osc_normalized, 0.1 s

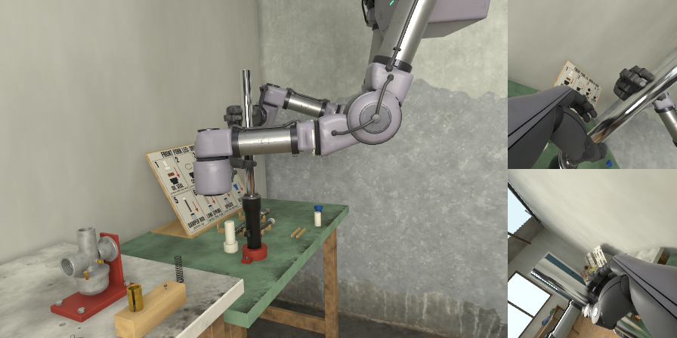R 428 -9 389, -37 93 0, 93 37 -1, 22, tips 13 28 124, 22 65 125, 5 65 125, -12 42 56, -28 39 51. L 439 18 265, -56 -82 -14, -82 57 -3, 46, tips 15 -16 124, 23 -77 125, 5 -77 125, -14 -78 122, -34 -78 109. Base. Camera 276 940 415, 14 -97 -18, -99 -13 -6

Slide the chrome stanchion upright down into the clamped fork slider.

[-0.002, -0.002, -0.073, 0.000, 0.000, 0.000, 0.85, 0.000, 0.000, 0.000, 0.000, 0.000, 0.000, 0.000, 0.000, 0.000, -0.001, 0.008, -0.006, 0.000, 0.000, 0.000, 0.058, 0.085, 0.024, 0.000, 0.000, 0.000, 0.05, 0.000, 0.000, 0.000, 0.000, 0.000, 0.000, 0.000, 0.000, 0.000, 0.000, 0.000, 0.000, 0.000, 0.000, 0.000, 0.000, 0.000, 0.000]
